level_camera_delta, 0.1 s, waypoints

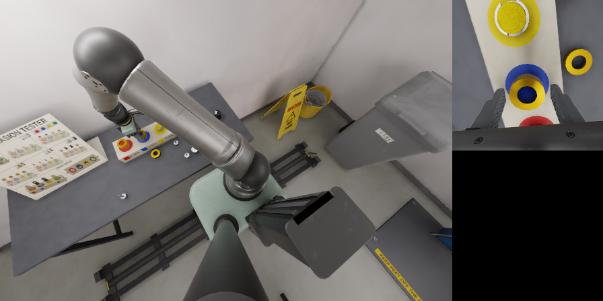R -426 661 352, 0 100 0, 44 0 -90, 60. Base. Camera 754, 0 93 37, 100 0 0

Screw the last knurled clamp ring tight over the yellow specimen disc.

R511480485500466500500 B500500500
